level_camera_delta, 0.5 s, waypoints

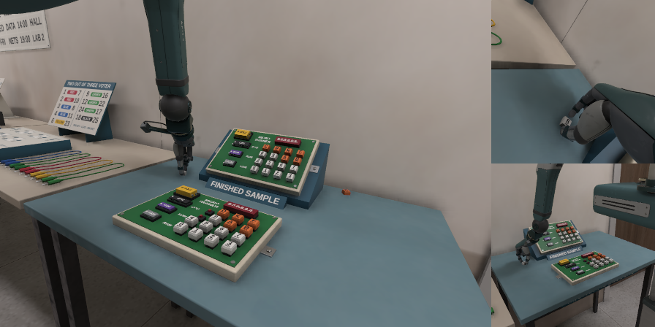R -188 253 744, -2 100 0, 6 0 100, 11, tips 15 28 124, 16 66 125, 7 43 74. Base. Camera 272, 2 29 96, 100 -5 0

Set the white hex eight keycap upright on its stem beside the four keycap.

R501500501500500500489t500507500i500492500m500500500 B500500500
